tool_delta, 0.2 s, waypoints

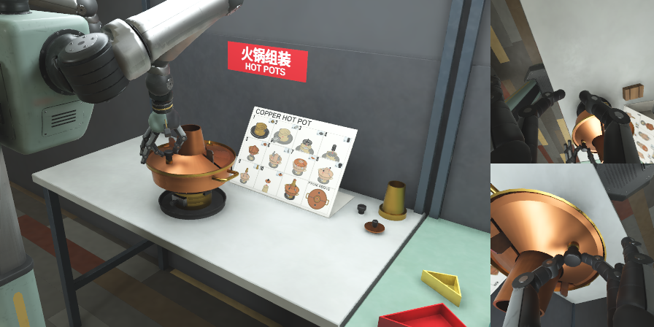R -233 523 1281, 1 98 21, -94 8 -32, 23, tips 0 -21 144, 23 81 144, 0 20 146, -23 78 145. L -499 424 1515, 1 100 0, 81 -1 58, 21, tips 0 20 145, 23 -102 129, 0 -19 146, -23 -103 129. Base. Camera 748, 0 40 92, 100 -1 0

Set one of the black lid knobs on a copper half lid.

R500500499500500500502t500499500i500500500m500501500r500501500 L500500500500500500501t500500500i500500500m500500499r500500500 B500500500
